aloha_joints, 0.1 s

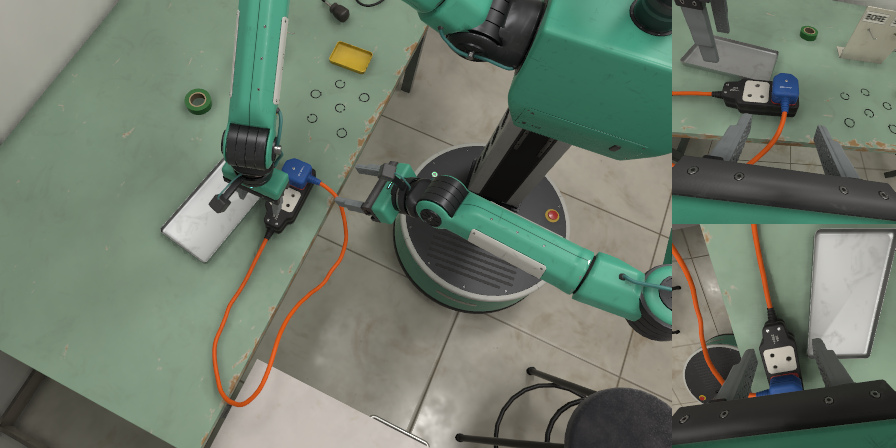R joints -17 126 -10 109 -63 53 17, 471 -537 141, 4 -2 -100, -7 -100 2, 64. L joints 87 -11 -99 91 -101 26 9, 375 -380 142, -12 -81 -57, -99 15 -1, 72. Torso joints 602. Camera 809 -270 1097, -34 -11 -93, -36 93 2
[1.524, -0.196, -1.735, 1.591, -1.765, 0.456, 0.161, 0.66, -0.293, 2.195, -0.173, 1.904, -1.107, 0.921, 0.298, 0.58, 0.602]

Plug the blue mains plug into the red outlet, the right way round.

done
